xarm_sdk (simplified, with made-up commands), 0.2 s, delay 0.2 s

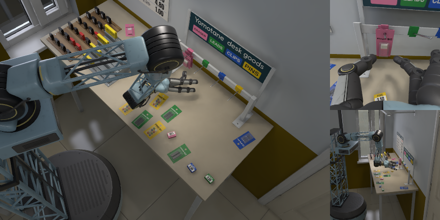R 747 153 963, 94 33 -10, 34 -94 0, 46, tips 0 -36 176, 30 120 161, 0 34 178, -30 122 160. Base. Camera 303 -620 2087, 23 45 -86, 92 -39 4
arm.set_servo_cartesian([746.5, 152.8, 963.4, -178.1, -84.1, 17.7])
arm.set_gripper_position(258)
arm.move_thumb(0.0, -35.8, 176.0)
arm.move_index(30.3, 120.1, 160.8)
arm.move_middle(0.0, 33.8, 178.5)
arm.move_ring(-30.3, 121.5, 159.7)
base.move(0.0, 0.0, 0.0)

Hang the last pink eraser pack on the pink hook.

arm.set_servo_cartesian([740.2, 151.3, 963.4, -178.1, -84.2, 17.8])
arm.set_gripper_position(263)
arm.move_thumb(0.0, -36.3, 175.9)
arm.move_index(30.3, 124.4, 157.2)
arm.move_middle(0.0, 34.1, 178.4)
arm.move_ring(-30.3, 123.8, 157.3)
base.move(-0.1, 0.0, 0.0)
